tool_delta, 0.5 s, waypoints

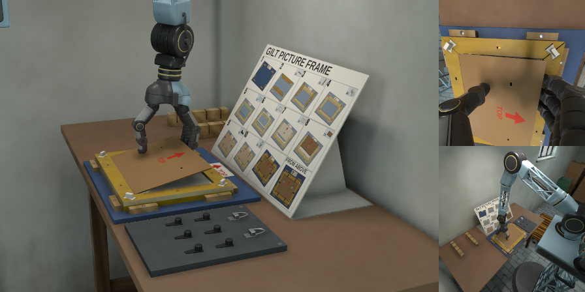R -143 477 1456, -10 99 -4, 92 11 37, 90, tips 0 -57 176, 30 56 178, 0 56 178, -30 57 178. Base. Camera 538, 0 31 95, 100 0 0

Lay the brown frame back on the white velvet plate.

R499509507500500500501t500499500i500499500m500499500r500498500 B500500500
